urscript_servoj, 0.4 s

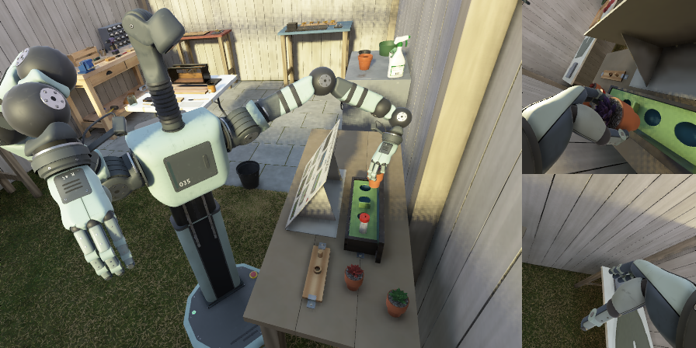R joints 162 26 53 79 76 -34 -43, 498 -210 1396, 0 0 -100, 100 0 0, 81, tips 13 -10 103, 18 89 104, 3 90 105, -11 90 102. L joints 148 61 -32 64 -23 -78 -111, 355 567 1041, -1 -1 -100, -27 96 0, 47, tips 13 -9 104, 20 -70 106, 5 -68 105, -8 -36 47. Torso joints 825. Base. Camera 857 -151 1693, -71 37 -60, 53 84 -12
servoj([2.8193, 0.4497, 0.9293, 1.3811, 1.3341, -0.5911, -0.7432]) # right
rq_move(0) # right
set_thumb([0.013, -0.010, 0.103]) # right
set_index([0.018, 0.089, 0.104]) # right
set_middle([0.003, 0.090, 0.105]) # right
set_ring([-0.011, 0.090, 0.102]) # right
servoj([2.5904, 1.0712, -0.5516, 1.1202, -0.4059, -1.3611, -1.9430]) # left
rq_move(105) # left
set_thumb([0.013, -0.009, 0.104]) # left
set_index([0.020, -0.070, 0.106]) # left
set_middle([0.005, -0.068, 0.105]) # left
set_ring([-0.008, -0.036, 0.047]) # left
set_torso([0.825])
set_base([0.000, 0.000, 0.0000])

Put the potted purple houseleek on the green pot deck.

servoj([2.8163, 0.4485, 0.9276, 1.3775, 1.3324, -0.5910, -0.7451]) # right
servoj([2.5387, 1.1869, -0.6447, 0.9810, -0.4964, -1.4701, -2.0917]) # left
rq_move(152) # left
set_thumb([0.014, -0.021, 0.103]) # left
set_index([0.020, -0.064, 0.105]) # left
set_middle([0.005, -0.062, 0.104]) # left
set_base([0.000, 0.000, -0.0003])
